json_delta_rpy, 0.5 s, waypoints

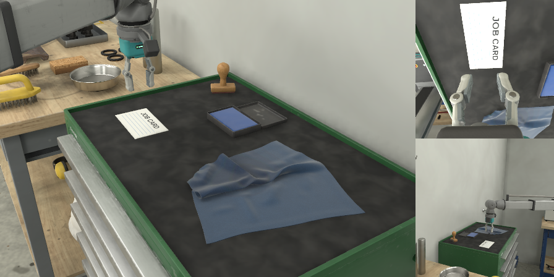R 594 -718 103, 0 0 -100, -3 -100 1, 32. Camera -209 -405 448, 75 -44 -49, -51 -86 -1

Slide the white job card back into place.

{"arm": {"position": {"x": 0.0, "y": -0.1, "z": -58.5}}}
